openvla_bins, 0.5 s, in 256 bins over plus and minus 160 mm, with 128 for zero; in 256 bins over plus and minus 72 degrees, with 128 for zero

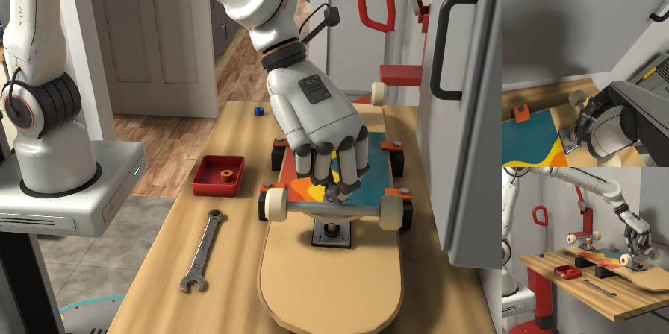R 126 23 818, 10 78 62, 50 50 -71, 9, tips 21 52 176, 33 81 177, 7 82 178, -14 61 79, -31 59 72. Base. Camera 573, -4 -87 -50

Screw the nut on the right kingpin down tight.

128 128 128 126 103 105 28 128 120 129 129 132 128 128 133 129 128 128 128 128 128 128 128 128 128
